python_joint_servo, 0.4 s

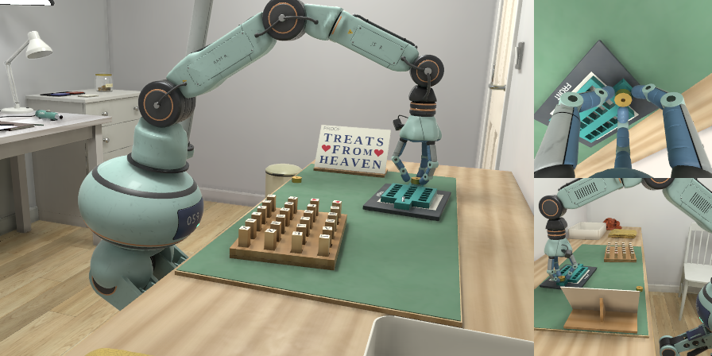R joints -6 39 65 -2 65 -6, 601 68 54, 1 0 -100, 98 22 1, 30, tips 0 -23 146, 21 11 146, -20 12 146. Torso joints 155. Base. Camera 652 -1195 345, -31 92 -24, 94 33 3
arm.servo_j([-0.112, 0.672, 1.132, -0.027, 1.134, -0.097])
arm.gripper.move(0.030)
arm.move_thumb(0.000, -0.023, 0.146)
arm.move_index(0.021, 0.011, 0.146)
arm.move_middle(-0.020, 0.012, 0.146)
torso.move(0.155)
base.move(0.000, 0.000, 0.000)

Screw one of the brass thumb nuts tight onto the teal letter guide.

arm.servo_j([-0.111, 0.668, 1.139, -0.025, 1.126, -1.051])
arm.move_thumb(0.000, -0.022, 0.146)
